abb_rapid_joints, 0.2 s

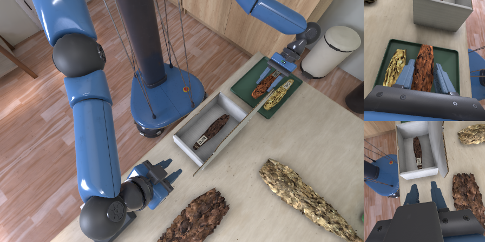R joints 18 44 45 37 -107 -114, 615 -254 912, -13 64 -75, 98 20 0, 30. L joints 25 16 65 42 -92 74, 513 252 778, 14 -68 -72, -98 -20 0, 43. Torso joints 702. Base. Camera 700 -264 1440, -33 19 -92, 54 84 -2
T_ROB_R: MoveAbsJ [17.9,43.5,44.6,36.8,-107.3,-114.4], vmax, fine, tool0;
T_ROB_R: g_MoveTo 29.5;
T_ROB_L: MoveAbsJ [25.0,16.0,64.8,42.4,-92.4,73.7], vmax, fine, tool0;
T_ROB_L: g_MoveTo 43.0;
Set_torso [701.5];
Set_base [0.0,0.0,0.0];

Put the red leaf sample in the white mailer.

T_ROB_R: MoveAbsJ [18.0,43.6,44.4,36.8,-107.3,-114.4], vmax, fine, tool0;
T_ROB_L: MoveAbsJ [19.8,12.2,75.4,43.5,-94.1,82.1], vmax, fine, tool0;
T_ROB_L: g_MoveTo 40.6;
Set_base [-0.1,-0.2,0.0];
